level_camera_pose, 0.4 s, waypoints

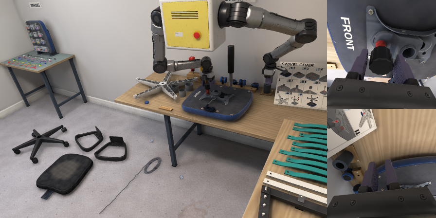R 614 822 1539, 0 100 -1, -54 -1 -84, 18. L 211 843 1649, 1 100 -1, 80 -1 -60, 53. Base. Camera 1640, -7 52 85, 99 14 0
R654706635500600499446499416018 L553711662501600499580499440053 B500500500

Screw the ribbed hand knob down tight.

L553711662501600500597499524053
